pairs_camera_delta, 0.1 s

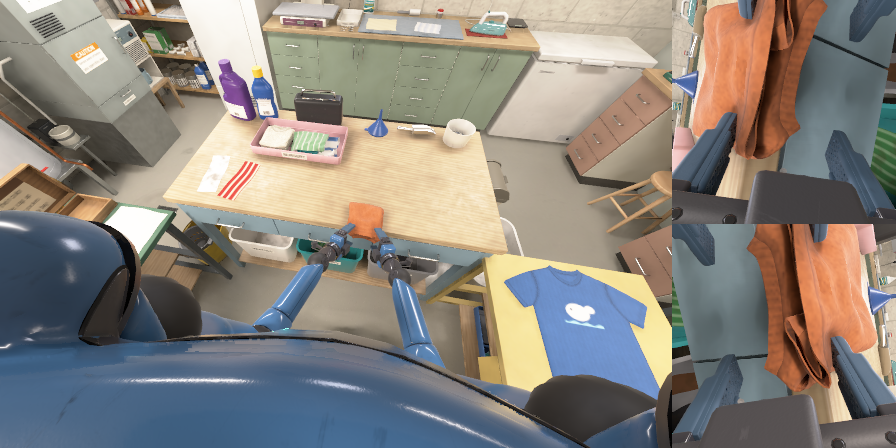R 167 64 932, -20 -54 82, 10 -84 -53, 80. L 59 46 944, 54 -40 74, -9 84 53, 80. Base. Camera 803, 0 -53 -85

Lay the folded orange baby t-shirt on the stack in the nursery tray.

R: position x=+2 y=-5 z=+5 rotation rx=-0.1 ry=+0.2 rz=-0.1 grip=-1 | L: position x=+1 y=-5 z=+5 rotation rx=+0.3 ry=+0.0 rz=+0.0 grip=-1 | base forward=+0 left=+0 turn_left=+0.0
